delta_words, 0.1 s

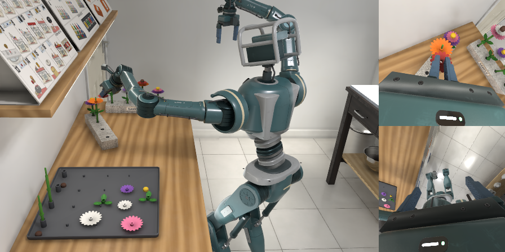R 208 415 1832, 0 100 0, 75 0 66, 110. L -399 672 1671, -59 69 42, 59 0 81, 12. Base. Camera 899, 2 45 89, 100 -4 0

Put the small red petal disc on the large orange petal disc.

R right 0 L left 11 away 7 ccw 2 close 12 B500500500
